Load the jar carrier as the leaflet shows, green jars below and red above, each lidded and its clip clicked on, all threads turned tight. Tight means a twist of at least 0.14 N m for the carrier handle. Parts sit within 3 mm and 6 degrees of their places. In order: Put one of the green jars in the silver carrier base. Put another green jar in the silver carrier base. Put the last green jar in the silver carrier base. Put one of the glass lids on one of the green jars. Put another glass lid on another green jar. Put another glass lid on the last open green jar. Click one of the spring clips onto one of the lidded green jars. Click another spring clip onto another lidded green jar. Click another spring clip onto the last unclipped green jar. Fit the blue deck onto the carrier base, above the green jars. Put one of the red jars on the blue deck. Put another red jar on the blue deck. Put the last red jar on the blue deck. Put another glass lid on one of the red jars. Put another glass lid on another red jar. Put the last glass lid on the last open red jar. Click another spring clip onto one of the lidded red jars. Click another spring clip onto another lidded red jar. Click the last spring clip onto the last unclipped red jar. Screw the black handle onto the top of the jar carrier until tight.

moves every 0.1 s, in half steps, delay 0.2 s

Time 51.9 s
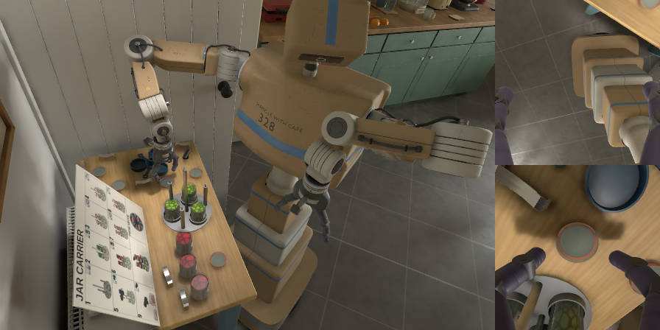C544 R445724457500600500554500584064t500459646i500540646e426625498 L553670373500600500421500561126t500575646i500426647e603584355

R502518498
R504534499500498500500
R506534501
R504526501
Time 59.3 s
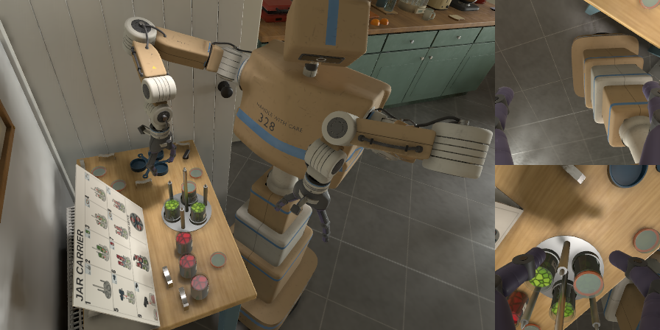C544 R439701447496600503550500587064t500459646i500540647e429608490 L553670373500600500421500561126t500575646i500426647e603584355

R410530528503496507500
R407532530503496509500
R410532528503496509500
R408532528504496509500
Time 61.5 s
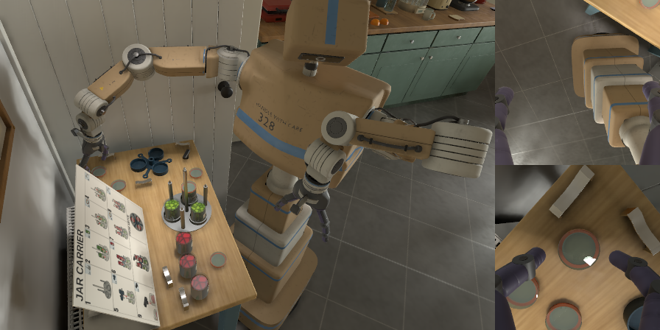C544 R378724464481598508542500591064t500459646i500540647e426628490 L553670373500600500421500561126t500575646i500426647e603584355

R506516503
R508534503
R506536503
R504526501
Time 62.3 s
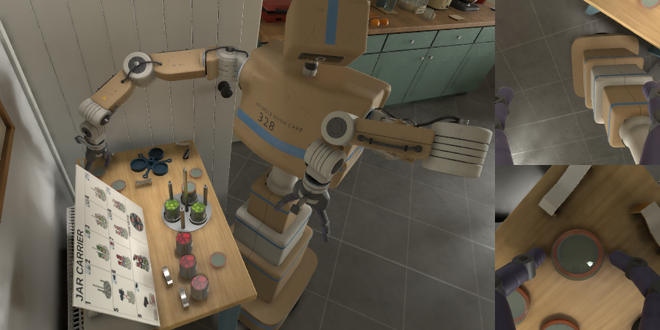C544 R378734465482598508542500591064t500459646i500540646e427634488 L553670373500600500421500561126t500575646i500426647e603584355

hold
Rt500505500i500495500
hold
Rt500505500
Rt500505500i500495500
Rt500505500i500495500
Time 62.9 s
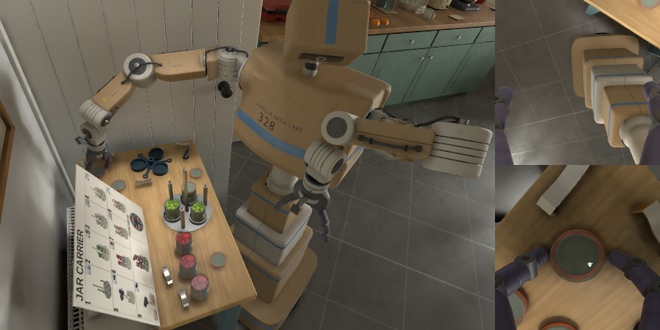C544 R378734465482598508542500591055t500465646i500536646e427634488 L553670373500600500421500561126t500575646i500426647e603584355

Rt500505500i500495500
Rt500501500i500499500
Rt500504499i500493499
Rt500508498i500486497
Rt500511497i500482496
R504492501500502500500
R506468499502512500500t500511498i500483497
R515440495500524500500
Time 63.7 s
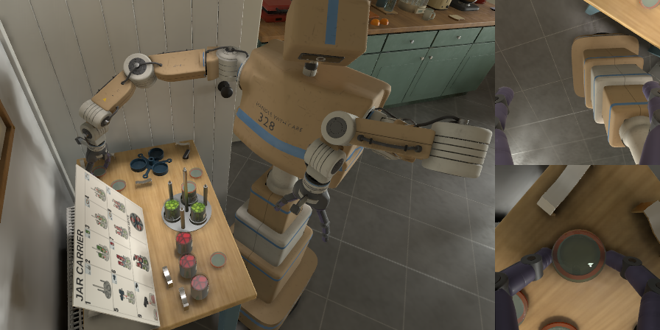C544 R378733465482598509544500590048t500469646i500534646e427634488 L553670373500600500421500561126t500575646i500426647e603584355

R533426484500532500500
R552426473500536500500
R566438463502538500500
R577452457502538498500
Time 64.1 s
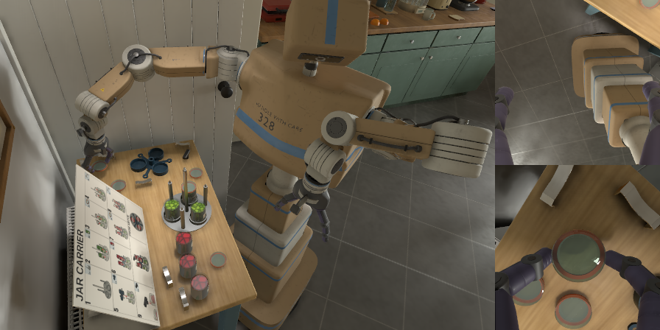C544 R386719460484598512564501577048t500468646i500533646e426626490 L553670373500600500421500561126t500575646i500426647e603584355

R583464454500540498500e507474461 Le496502501
R586472452500540498500e513466450
R586476452502538498500e513470448
R588476451502540498500e516474446
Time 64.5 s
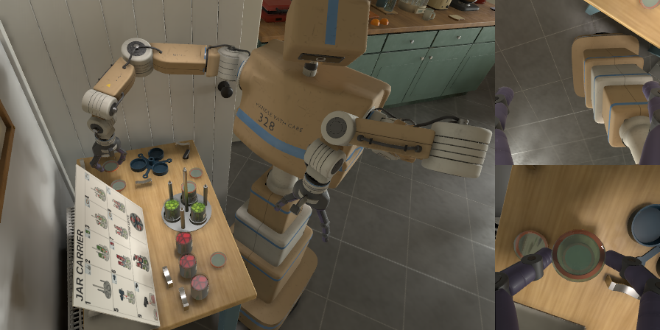C544 R400713452487598516581501559048t500468646i500533646e428620484 L553670373500600500421500561126t500575646i500426647e603584355

R588478453500540498500e520472443
R585480454500538498500e522476445
R585478454500538498500e524478447
R586478452500538498500e526482448
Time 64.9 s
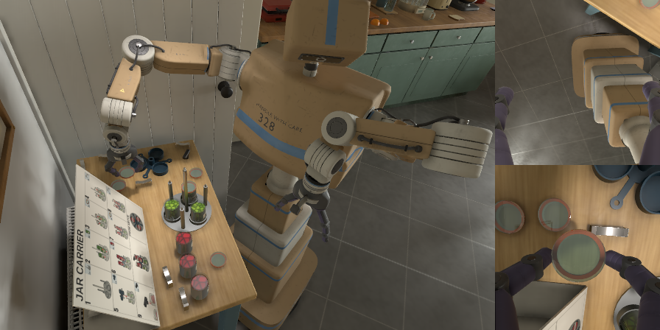C544 R421708440493598520595501530048t500468646i500533646e431614474 L553670373500600500421500561126t500575646i500426647e603584355

R586478452500540498500e530482444
R583478454500538498500e532484447
R586478452500538500500e533482451
R585484454500538500500e533492451
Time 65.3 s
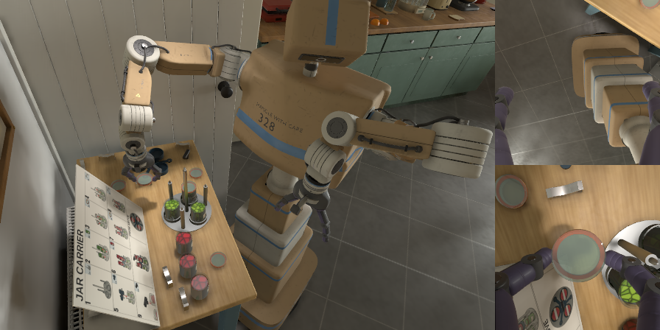C544 R439704429499598521600500501048t500468646i500533646e437610463 L553670373500600500421500561126t500575646i500426647e603583355

R581500456500528498500e531510451
R572518460500516498500e531522451
R551534475500508498500
R526542489
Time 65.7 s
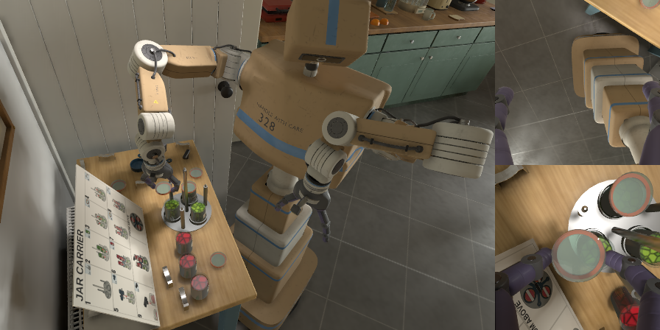C544 R455706420503598521599501484048t500468646i500533646e444611453 L553670372500600500421500561126t500575646i500426647e603584355

R511530498
R502508500498500500500
hold
hold
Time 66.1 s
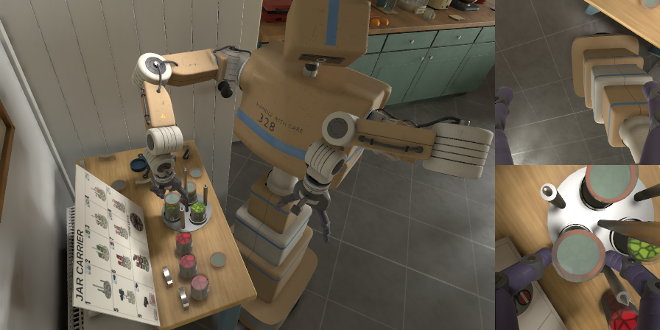C544 R457711419504598521599500483048t500468646i500533646e445615450 L553670372500600500421500561126t500575646i500426647e603584355

hold
hold
R499496504
R497496506
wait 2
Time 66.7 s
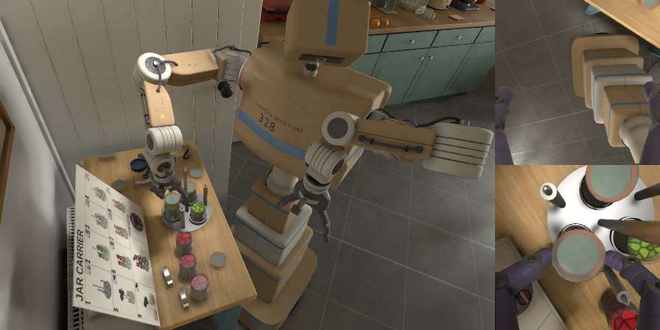C544 R457711419504598521598500483048t500468646i500533646e445615450 L553670372500600500421500561126t500575646i500426647e603584355

hold
R500510500
R500520500
R500518502
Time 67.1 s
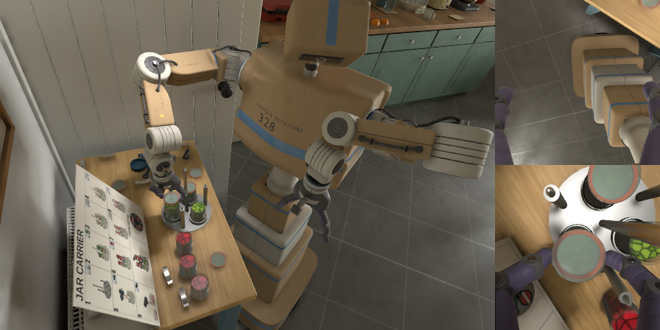C544 R457713419504598521598500483048t500468646i500533646e445616450 L553670372500600500421500561126t500575646i500426647e603584355

R500508502
R502508502
R502510502
R502508502
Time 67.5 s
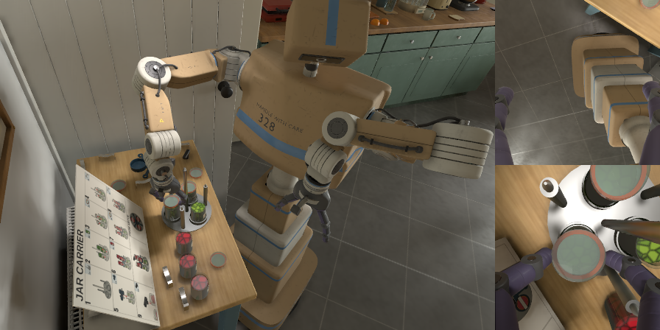C544 R456715419504598521599500483048t500468646i500533646e445618449 L553670372500600500421500561126t500575646i500426647e603584355

hold
hold
Rt500509498i500487498
Rt500503499i500496499
Rt500499500i500501500
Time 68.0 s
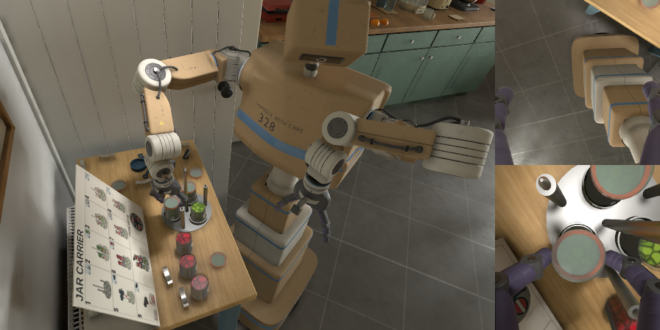C544 R457717419504598521599500483051t500467646i500535646e445619449 L553670372500600500421500561126t500575646i500426647e603584355

Rt500497500i500503500
Rt500495500i500505500
Rt500492500i500507500
Rt500494500i500504500
hold
R500492502500502500500
R495470503496508501500
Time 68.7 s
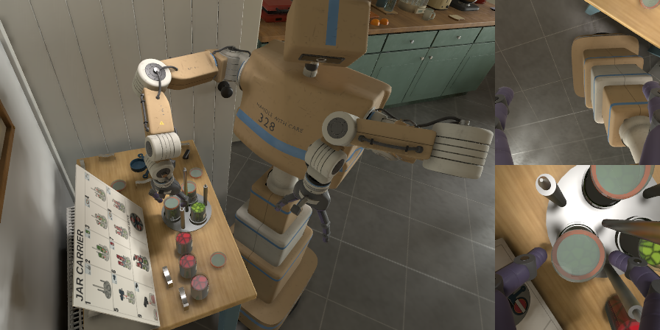C544 R457717419504598521599500483064t500459646i500540646e445619449 L553670372500600500421500561126t500575646i500426647e603584355

R484444507491514503500
R460436517489518502500
R433440524487522504500
R412462529487526504500
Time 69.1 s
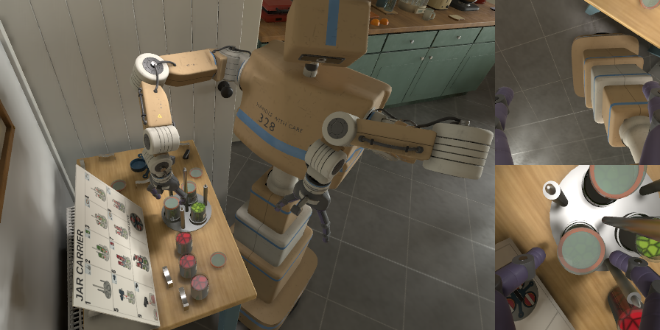C544 R454709419504599516597500476064t500459646i500540646e441613456 L553670372500600500421500561126t500575646i500426647e603584355

R401484533487526504500e468488565
R398498535487526506500e473498560
R400504535488526508500
R400508535488526508500
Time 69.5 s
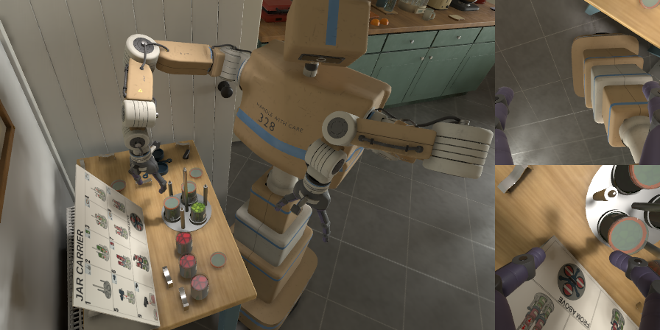C544 R431703426503600505590499456064t500459646i500540646e433610472 L553670373500600500421500561126t500575646i500426647e603584355

R399508533488526510500
R401508531488526510500
R401510533488526512500
R403520533488526512500
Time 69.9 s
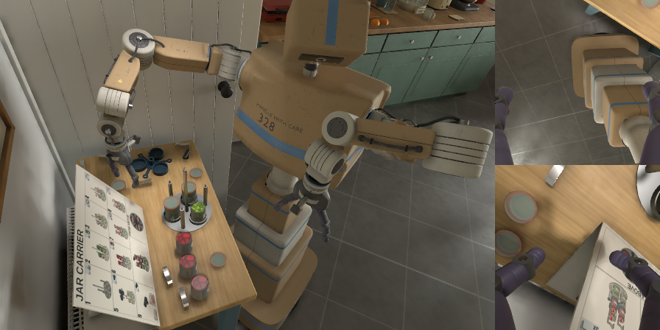C544 R412705432498600497581500441064t500459646i500540646e429613482 L553670373500600500421500561126t500575646i500426647e603584355

R407532530490526512500
R424548525490524512500
R444560518490522512500
R468560510492520511500
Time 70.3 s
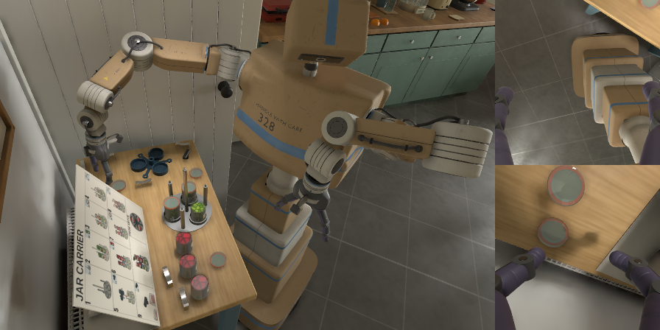C544 R390711438490599490568500427064t500459646i500540646e427620486 L553670373500600500421500561126t500575646i500426647e603584355

R487552504494514509500
R500530500497508506500
R504508499
hold
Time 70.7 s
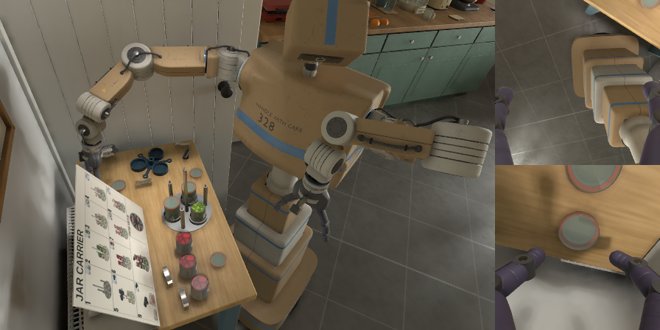C544 R383724441482598487558500419064t500459646i500540646e427628487 L553670373500600500421500561126t500575646i500426647e603584355

hold
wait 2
R506496501
R506496499
hold
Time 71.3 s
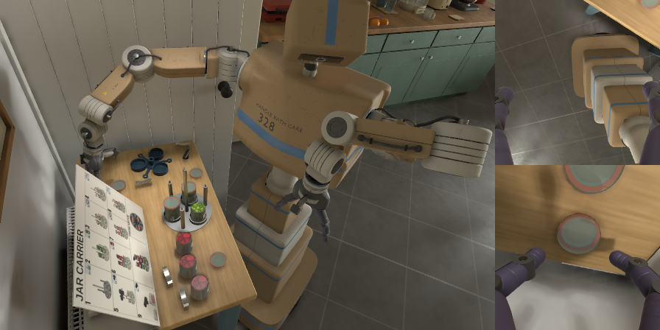C544 R383724440482597487558500418064t500459646i500540646e427628487 L553670373500600500421500561126t500575646i500426647e603584355

hold
hold
R504516501
R504534501
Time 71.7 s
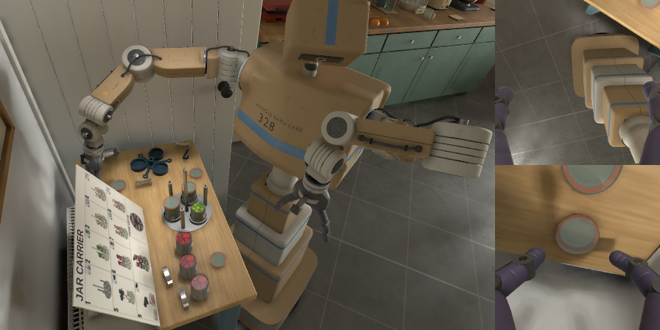C544 R384724440482597487558500418064t500459646i500540646e427628487 L553670373500600500421500561126t500575646i500426647e603584355

R504534501
R502526500
R502518500
R504514501
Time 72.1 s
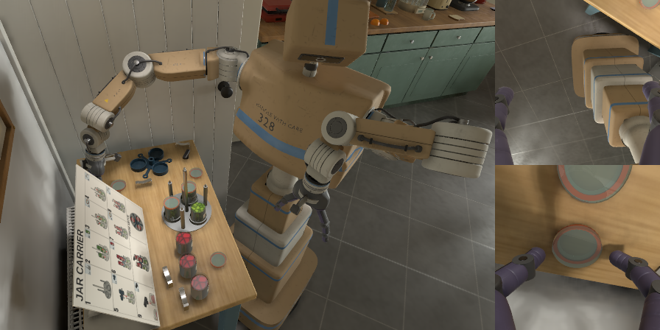C544 R384732440482598487558500418064t500459646i500540646e427633485 L553670373500600500421500561126t500575646i500426647e603584355

hold
R504500501
hold
hold
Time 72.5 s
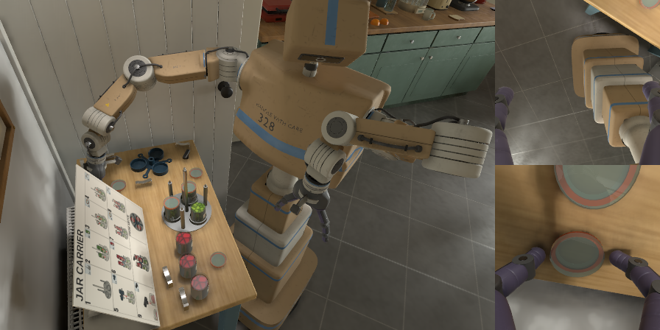C544 R384734440482597487558500418064t500459646i500540646e428635484 L553670373500600500421500561126t500575646i500426647e603584355

Rt500505500i500495500
hold
R504496503t500505500
Rt500505500i500495500
Rt500505500i500495500
Rt500505500i500495500
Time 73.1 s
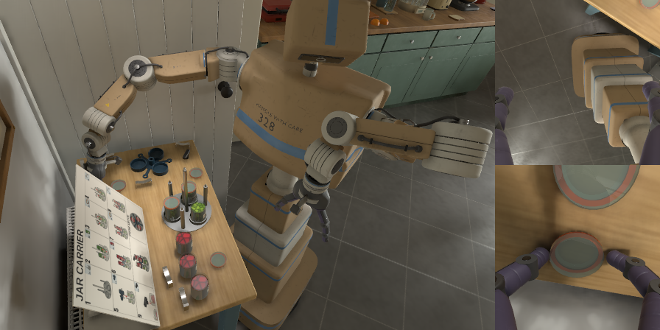C544 R384734440482597487558500418055t500464646i500536646e428635484 L553670373500600500421500561126t500575646i500426647e603584355

Rt500501500i500499500
Rt500504499i500494499
Rt500508498i500487498
Rt500511497i500483496
R504492501
R506468499t500511498i500483497
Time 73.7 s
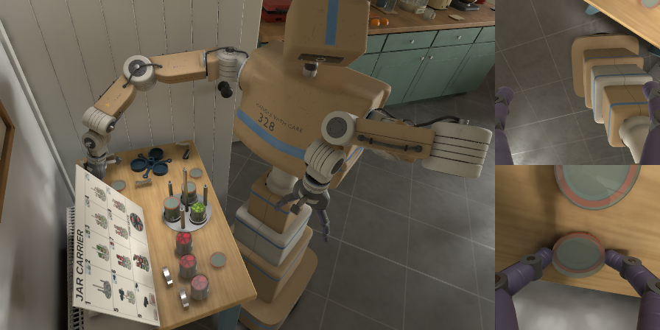C544 R384734440482597487558500418048t500468646i500533646e428635484 L553670373500600500421500561126t500575646i500426647e603584355

R514438499
R531418495
R548410490i500483496
R566412485
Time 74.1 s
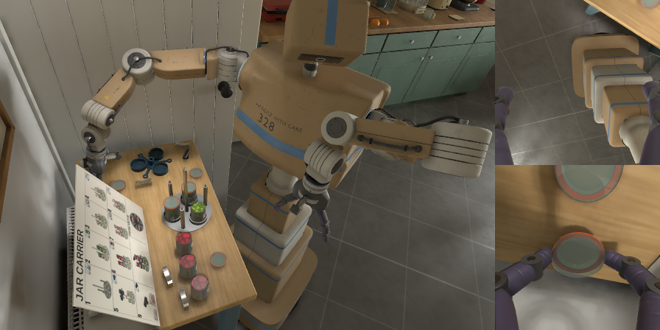C544 R388721439481597487558500418048t500468646i500533646e426628489 L553670373500600500421500561126t500575646i500426647e603584355

R580418484
R589428481e503460505
R593438480e505460493
R595440480
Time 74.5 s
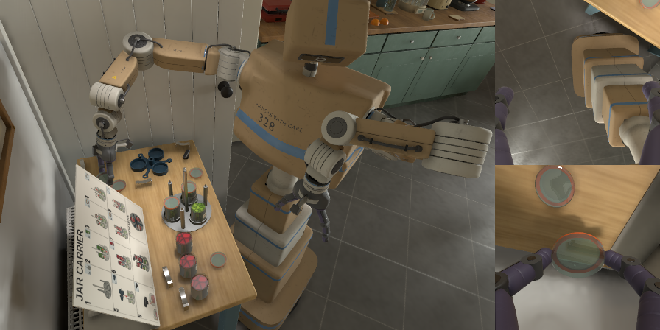C544 R402707436481597486558500418048t500468646i500533646e426618494 L553670373500600500421500561126t500575646i500426647e603584355

R595442480
R597440479e513456464
R597442479e520440457
R597442479e529430452
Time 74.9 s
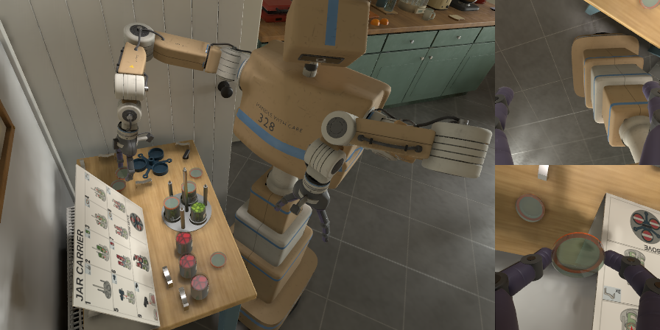C544 R424693431481597486558500418048t500468646i500533646e428610491 L553670373500600500421500561126t500575646i500426647e603584355

R599440479e537424450
R599440481e541430451
R597442481e549430452
R595444480e555436453
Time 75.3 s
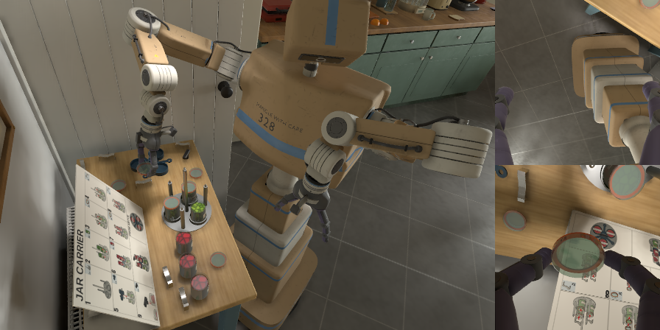C544 R445681426481597486558500418048t500468646i500533646e435594481 L553670373500600500421500561126t500575646i500426647e603583355

R597442481e557444455
R599444481
R597450479
R597478481
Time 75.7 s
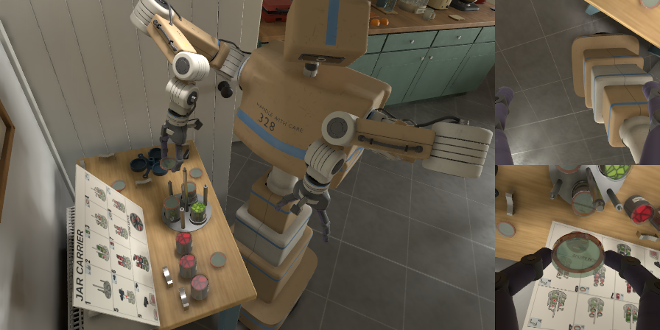C544 R465669422481597486558500418048t500468646i500533646e447582472 L553670373500600500421500561126t500575646i500426647e603584355

R591512482
R557558490
R525592496e507548436
R504606503
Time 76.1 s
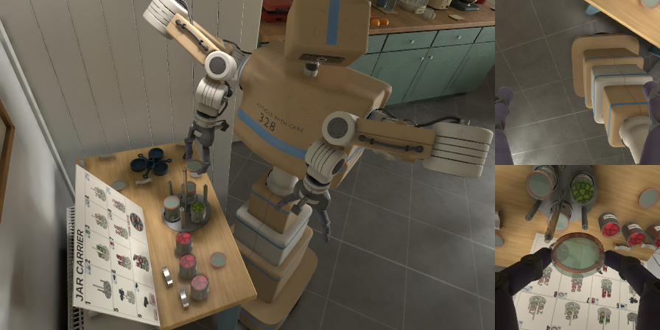C544 R480676418481597487558500418048t500468646i500533646e457581459 L554670372500600500421500561126t500575646i500426647e602584355

R499606504
R501604504
R501594504
R499582504
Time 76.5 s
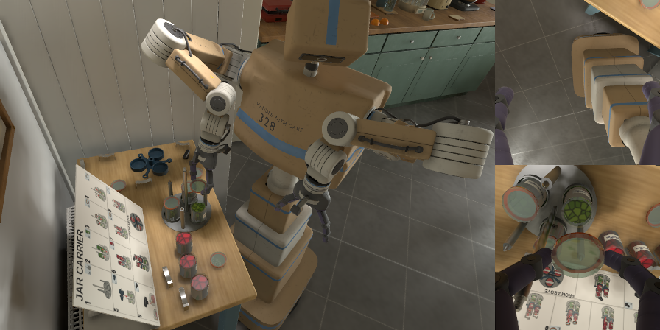C544 R480699418482598488557500418048t500468646i500533646e456596447 L553670372500600500421500561126t500575646i500426647e603583355

R499568504
R499536504
R501510504
hold
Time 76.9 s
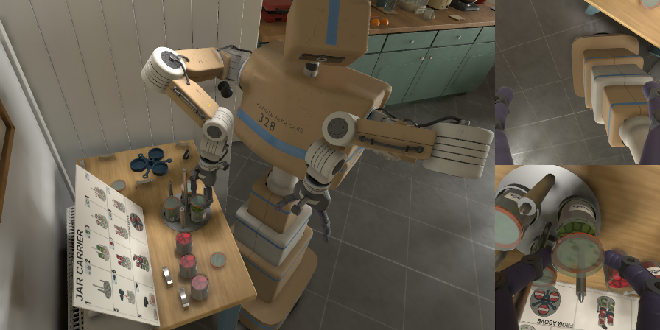C544 R480711418482597487558500418048t500468646i500533646e456608442 L553670372500600500421500561126t500575646i500426647e603583355

hold
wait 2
R497498504
hold
hold
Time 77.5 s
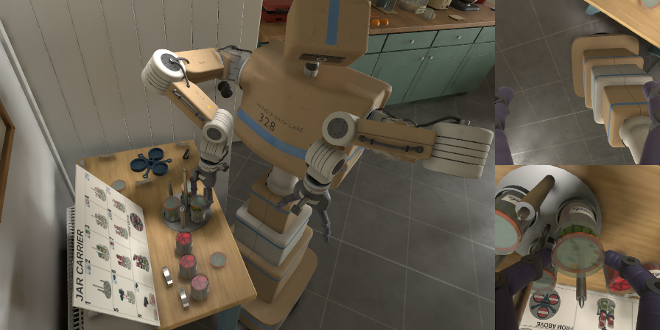C544 R480711418482597487558500418048t500468646i500533646e455608442 L553670372500600500421500561126t500575646i500426647e603583355

hold
R499514504
R499526504
R500524502
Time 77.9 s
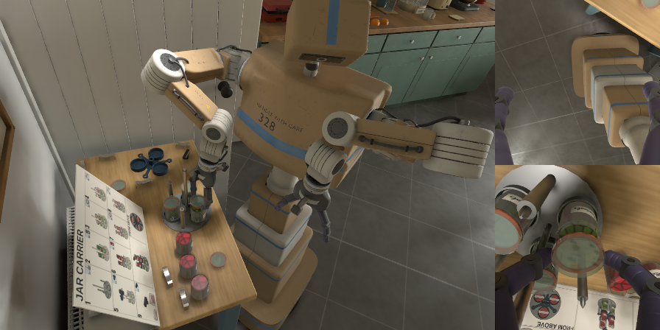C544 R480711419482597487558500418048t500468646i500533646e455609442 L553670372500600500421500561126t500575646i500426647e603583355

R500516502
R500508502
hold
hold
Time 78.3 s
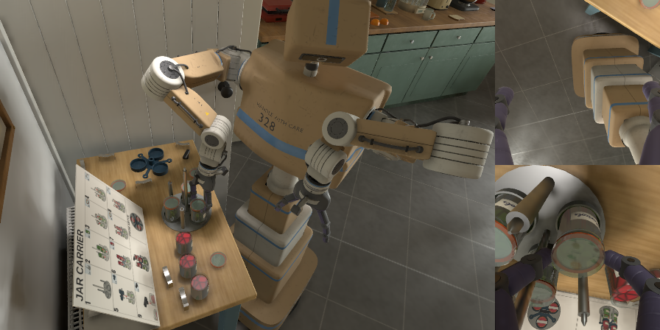C544 R480717419482597487558500418048t500468646i500533646e455613441 L553670372500600500421500561126t500575646i500426647e603583355

Rt500506499i500492499
Rt500499500i500499500
Rt500498500i500502500
Rt500496500i500504500
Rt500493500i500507500
hold
Ri500503500
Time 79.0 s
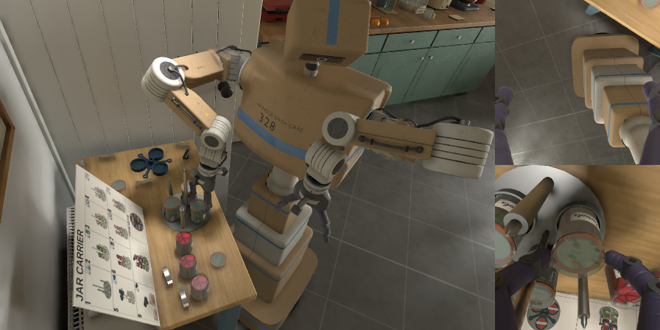C544 R480717419482597487558500418057t500463646i500537646e455613441 L553670372500600500421500561126t500575646i500426647e603583355

Ri500501500
R499482506
R496456513
R489442526500494500500
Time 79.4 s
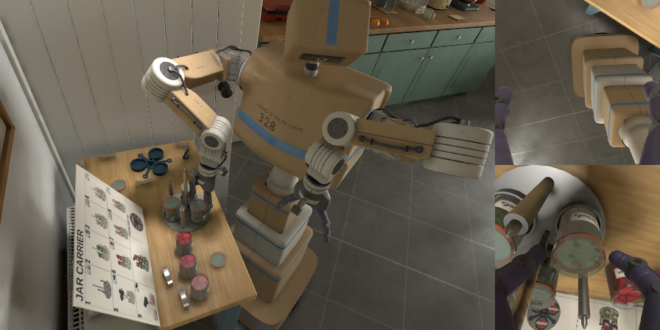C544 R479715419482597487558500418064t500460646i500540646e455612442 L553670372500600500421500561126t500575646i500426647e603583355

R480446541502482498500
R473460550505472497500
R468474553505466495500
R466486555505464495500
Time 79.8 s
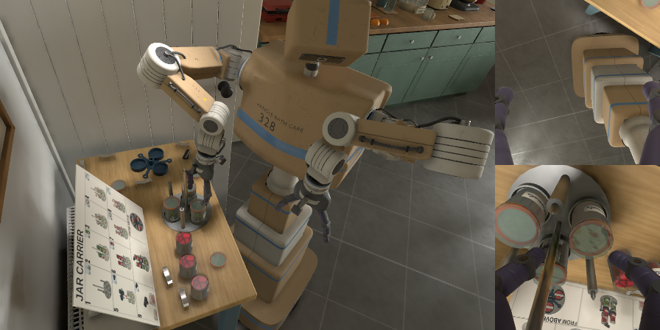C544 R475705426485598486567500426064t500459646i500540646e448603451 L554670372500600500421500561126t500575646i500426647e603583355

R462496552505462497500
R459502549507462497500
R457504547507462497500
R456506543507462497500
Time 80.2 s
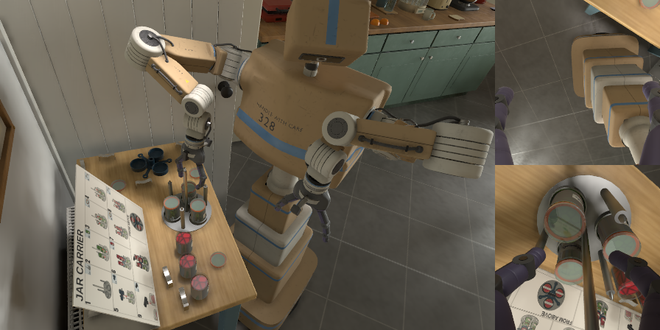C544 R469704436491599486583500445064t500459646i500540646e436604469 L553670373500600500421500561126t500575646i500426647e603584355

R452506540506462499500e468530586
R449506536506462499500
R447508533506462499500
R444508527506462501500
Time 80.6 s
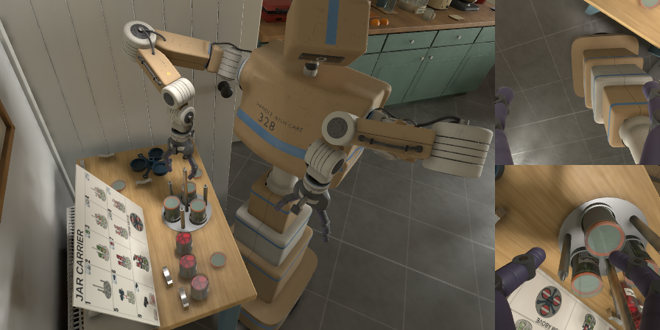C544 R458705445497599488595500470064t500459646i500540646e428610489 L553670373500600500421500561126t500575646i500426647e603584355

R445506523506462501500e493526550
R444506520508462501500
R442506516508462501500
R441510512506462503500
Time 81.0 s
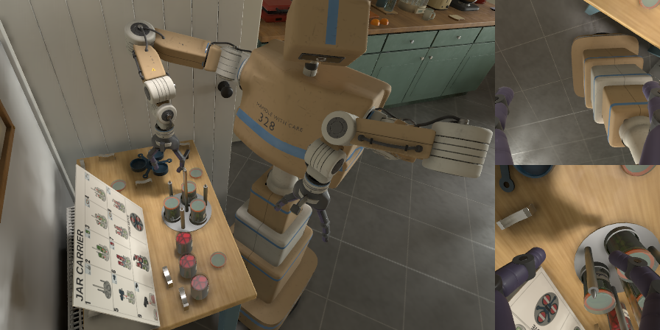C544 R446708451501600493600499498064t500459646i500540646e427615501 L553670373500600500421500561126t500575646i500426647e603584355

R444514508506462503500
R444522506506466503500
R445532502503472505500
R455542502503482505500e497532483
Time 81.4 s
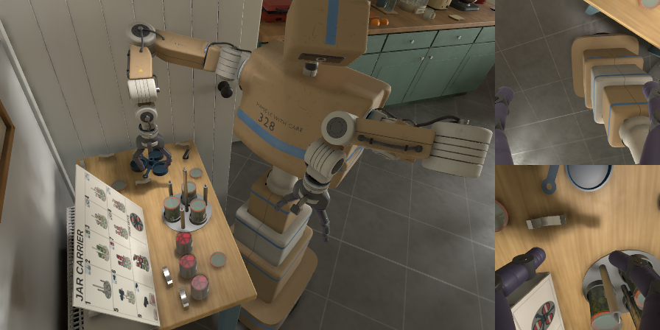C544 R433711453501600498596499526064t500459646i500540646e427617502 L553670373500600500421500561126t500575646i500426647e603584355

R471548501502490502500
R488536500
R498514500
hold
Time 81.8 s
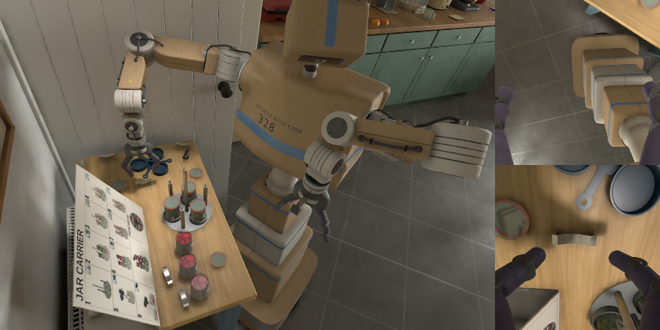C544 R424721453501600500593499538064t500459646i500540646e426623499 L553670373500600500421500561126t500575646i500426647e603584356

hold
R502496500
R502508500t500497500i500503500
R502526498500502500500e499524492 Le496502499
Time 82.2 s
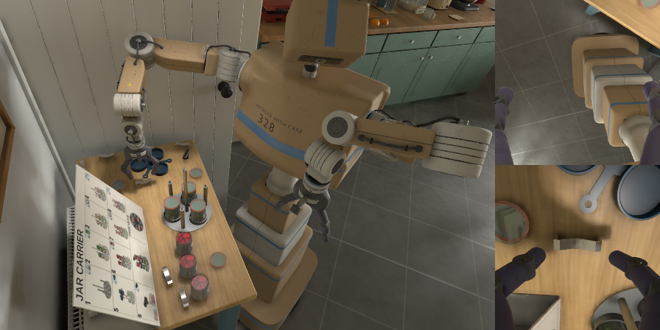C544 R424722454500600500593500538064t500459646i500540646e426623499 L553670373500600500421500561126t500575646i500426647e603584356

R504536499t500498500i500502500e498532487
R504532501
R504522503
R502516500
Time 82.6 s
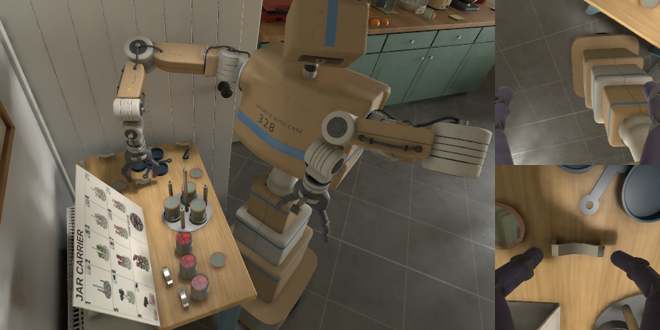C544 R424728453500600500593500537068t500457646i500542646e426628498 L553670373500600500421500561126t500575646i500426647e603584356

R502510500
hold
hold
hold
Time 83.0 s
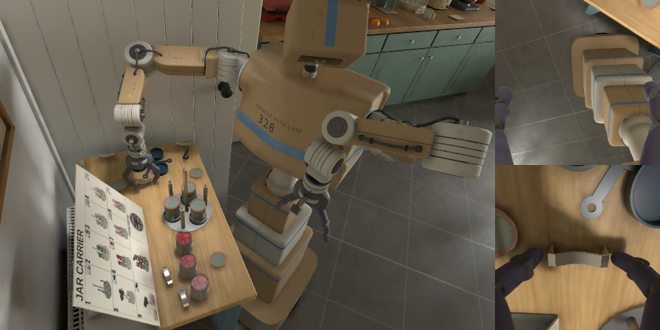C544 R424732453500600500593500537068t500457646i500542646e426629497 L553670373500600500421500561126t500575646i500426647e603584356

hold
hold
R504496499
hold
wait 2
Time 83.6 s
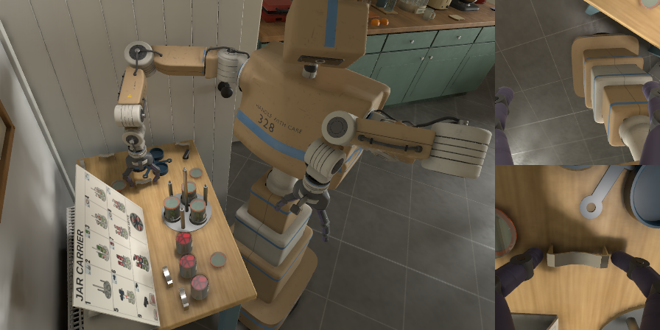C544 R424732453500600500593500537068t500457646i500542646e426629497 L553670373500600500421500561126t500575646i500426647e603584356

Rt500505500i500495500
hold
Rt500505500i500495500
Rt500505500i500495500
Rt500505500i500495500
Rt500501500i500499500
